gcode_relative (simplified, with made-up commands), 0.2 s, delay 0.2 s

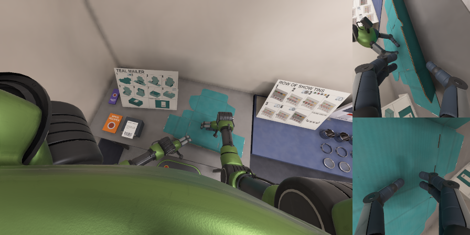R 451 -106 30, 0 57 -83, -1 82 57, 30, tips 0 -23 144, 12 24 147, -12 24 147. L 307 6 81, 55 -55 -62, -45 43 -78, 61, tips 0 41 145, 12 -37 147, -12 -37 147. Base. Camera 83 17 1002, 38 9 -92, 24 -97 0

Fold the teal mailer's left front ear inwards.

T1 G91 G1 X0.0 Y0.0 Z0.0 A0.0 B0.0 C0.0 S64.4
T2 G91 G1 X-0.2 Y18.5 Z-7.4 A-1.3 B-1.0 C-13.3 S59.7
